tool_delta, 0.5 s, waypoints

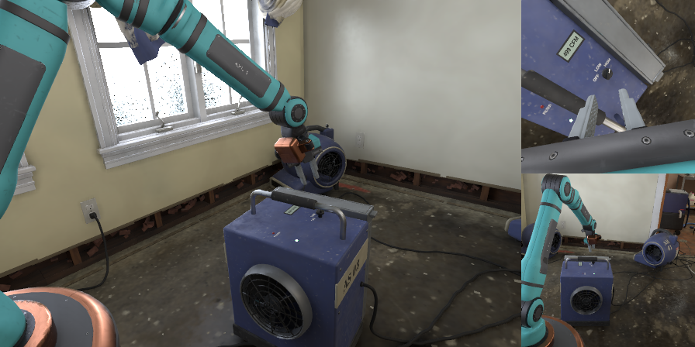R 127 361 893, 28 95 17, 91 -31 27, 32. Camera 983, -2 35 93, 100 6 0

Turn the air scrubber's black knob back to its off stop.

R508506542508498517500
